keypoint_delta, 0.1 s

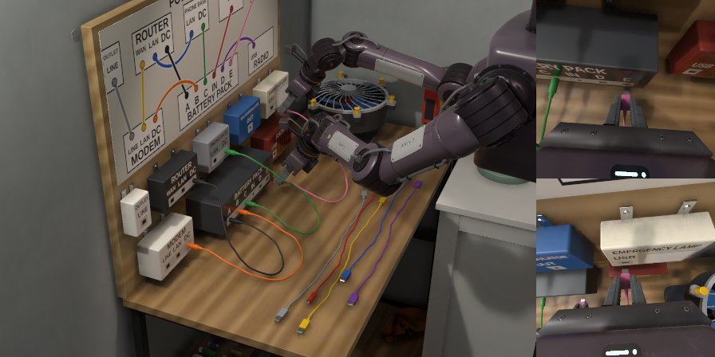R 38 885 1904, -51 82 24, 42 0 91, 16. L 26 1020 1748, -52 82 24, 42 0 91, 16. Base. Camera 1085, 0 50 86, 100 1 0

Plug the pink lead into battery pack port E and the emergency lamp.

R496499503506501514493501486 L494499502495501485508500513 B500500500
